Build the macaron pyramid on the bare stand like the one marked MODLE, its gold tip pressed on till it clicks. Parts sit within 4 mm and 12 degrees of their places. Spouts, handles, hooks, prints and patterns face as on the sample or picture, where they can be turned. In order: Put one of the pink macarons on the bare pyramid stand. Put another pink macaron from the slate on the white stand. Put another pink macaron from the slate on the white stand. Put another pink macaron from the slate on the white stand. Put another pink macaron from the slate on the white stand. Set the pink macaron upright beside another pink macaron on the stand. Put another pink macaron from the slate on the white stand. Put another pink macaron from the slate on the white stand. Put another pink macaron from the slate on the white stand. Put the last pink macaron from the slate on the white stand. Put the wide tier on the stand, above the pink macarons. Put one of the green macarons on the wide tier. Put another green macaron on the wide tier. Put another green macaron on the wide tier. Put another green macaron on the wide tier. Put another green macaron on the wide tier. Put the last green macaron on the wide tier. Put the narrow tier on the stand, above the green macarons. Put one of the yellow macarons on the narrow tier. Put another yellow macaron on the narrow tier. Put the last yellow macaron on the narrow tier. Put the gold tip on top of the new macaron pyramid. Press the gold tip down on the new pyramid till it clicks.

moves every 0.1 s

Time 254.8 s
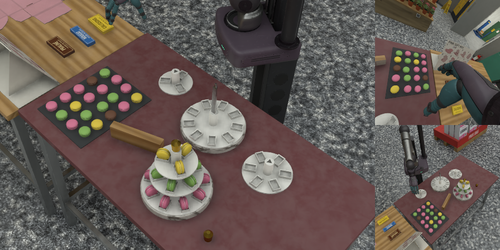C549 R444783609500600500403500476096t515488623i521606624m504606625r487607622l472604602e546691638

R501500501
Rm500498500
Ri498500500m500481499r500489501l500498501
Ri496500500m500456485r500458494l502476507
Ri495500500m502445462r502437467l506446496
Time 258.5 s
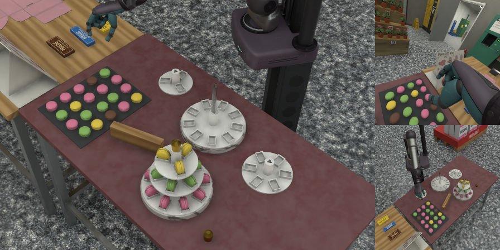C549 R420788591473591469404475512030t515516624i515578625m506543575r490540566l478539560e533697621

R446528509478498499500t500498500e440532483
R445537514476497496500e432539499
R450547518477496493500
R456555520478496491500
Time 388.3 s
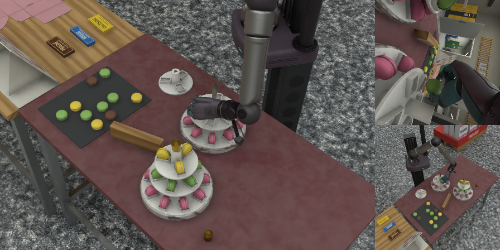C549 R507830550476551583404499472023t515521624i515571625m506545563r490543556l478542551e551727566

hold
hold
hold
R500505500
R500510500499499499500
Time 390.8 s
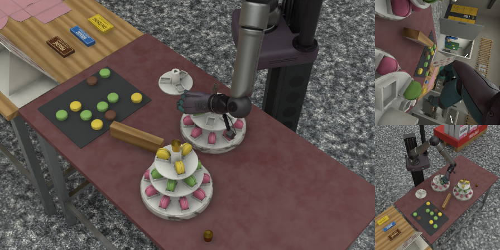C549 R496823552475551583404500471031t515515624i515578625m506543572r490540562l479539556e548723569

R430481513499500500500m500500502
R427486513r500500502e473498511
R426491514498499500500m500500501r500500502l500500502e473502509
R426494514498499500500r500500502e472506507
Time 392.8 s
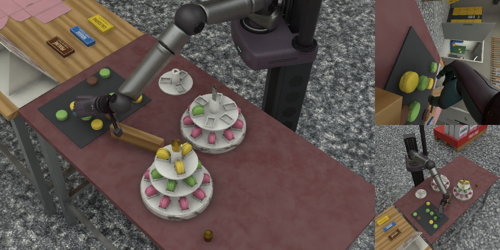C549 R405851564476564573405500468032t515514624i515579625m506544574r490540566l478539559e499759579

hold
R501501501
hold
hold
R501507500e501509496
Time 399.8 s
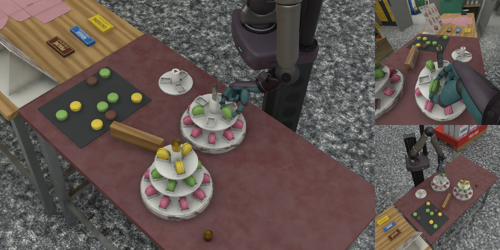C549 R533830547457577453426500567023t515520624i515571625m506545563r490543556l478542551e570710581

R500514502
R500510502
hold
hold
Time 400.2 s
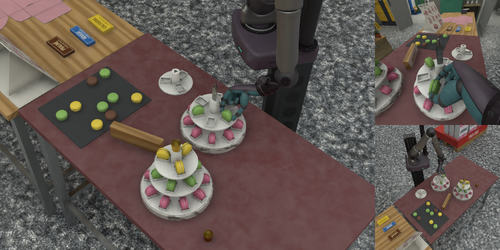C549 R533834548457577453426500567023t515520624i515571625m506545563r490543556l478542551e570713578

hold
hold
R500499501t501507499i501494499
R500498501t499500500i500499500
Rt500498500i500502500
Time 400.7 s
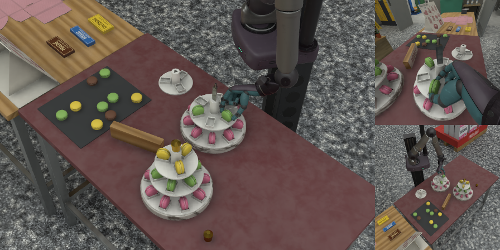C549 R533834548457577453426500567024t515520625i515572625m506545563r490543556l478542551e570713578

R500495501t500496500i500504500
R500487501t500495500i500506500m500499503r500499502l500499501
R499475500t500496500m500500506r500496504l501498505
R498458499t500498500m500499507r500499505l500499504
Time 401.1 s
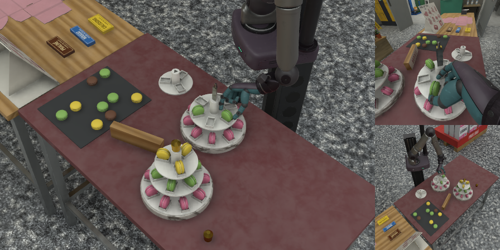C549 R533832548457577453426500567030t515515625i515577625m506544565r490543557l478541551e569710581

R495444497m500500506r500499503l501498504
R489434497503498500500m500500505r500501504l500499504
R482430497506496500500t500501500m500500503l501499504
R471433500512492501500m500500502r500501503l500501503
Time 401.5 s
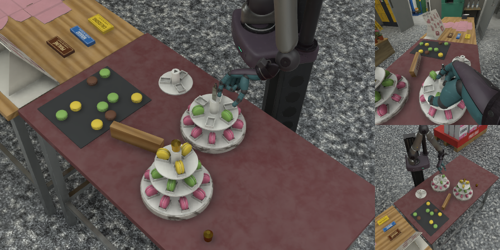C549 R530812546458578454425498566032t515514625i515578625m506544573r490541563l478539558e565699598

R461440504516490502500r500500502l500500502
R453451509520488502500l500500501
R448461513522487503500r500499501
R444471517523486503500
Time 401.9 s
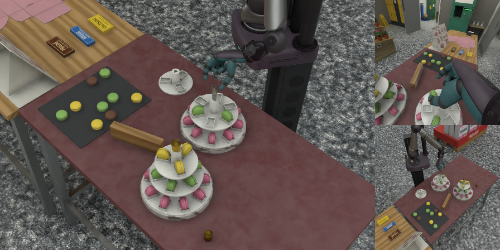C549 R517795548461585465418485555031t515515625i515578625m506544574r490541565l478539560e561693614

R442477521523486504500r500499501
R439484525522486504500
R437488529522487505500
R435492532522487505500
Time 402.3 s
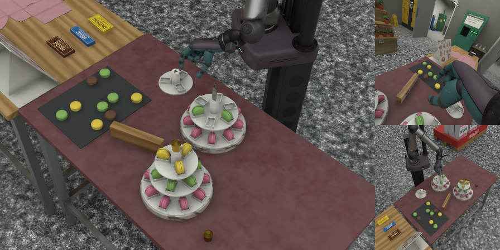C549 R497789555461590481412469536031t515515625i515578625m506544574r490540566l478539560e559692620

R435495534522486504500e496500502
R435499536521486504500
R435502538520486503500
R436505540520486502500
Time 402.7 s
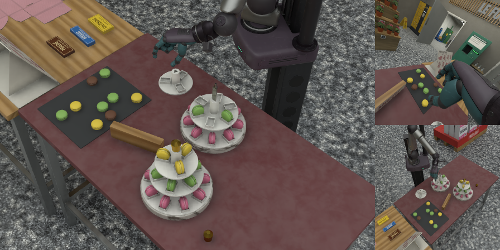C549 R476788565458591496410459514031t515515625i515578625m506544574r490540566l478539560e557692620

R436508541519485501500
R438510542519484500500
R440512543520484499500
R443514543520483498500
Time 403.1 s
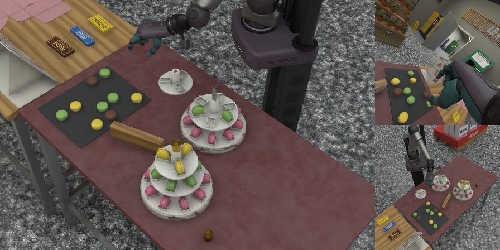C549 R455791578457590509410458489031t515515625i515578625m506544574r490540566l478539560e551693617

R446517543520483498500
R450519543520483497500
R454521542520483497500
R459523540520483497500
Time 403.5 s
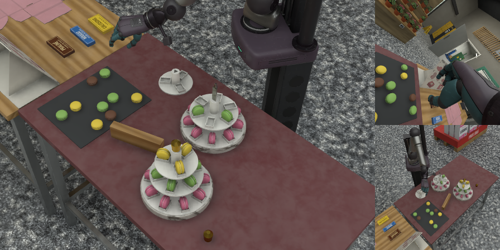C549 R438797591456587521413465464031t515515625i515578625m506544574r490540566l478539560e541696613

R463524539520483498500
R467526538520483499500
R470528537520483500500
R474531535520482501500
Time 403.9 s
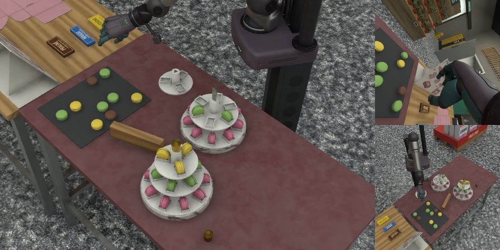C549 R425805603453582532422477442031t515515625i515578625m506544574r490540566l478539560e527700616

R477535534519482501500
R481542533519482502500
R484549532518482503500
R489558529517483504500
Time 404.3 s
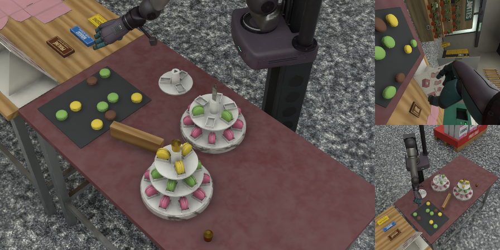C549 R418817613444573539435490424031t515515625i515578625m506544574r490540566l478539560e513707622

R494566526514485504500
R498569520511489503500
R500569515507493502500
R502561509504496501500
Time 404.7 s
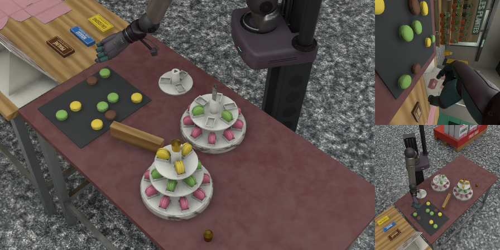C549 R415838620436565540446499416031t515515625i515578625m506544574r490540566l478539560e497721623

R502550506e470540501
R502532503
hold
hold
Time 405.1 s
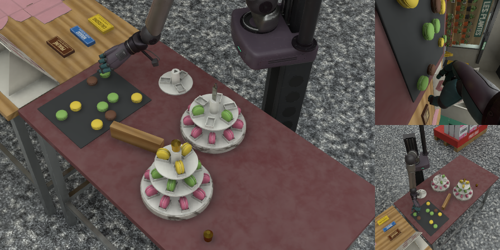C549 R415851622435564540448500415031t515515625i515578625m506544574r490540566l478539560e490731623

hold
hold
R501508500500499500500
R501517500
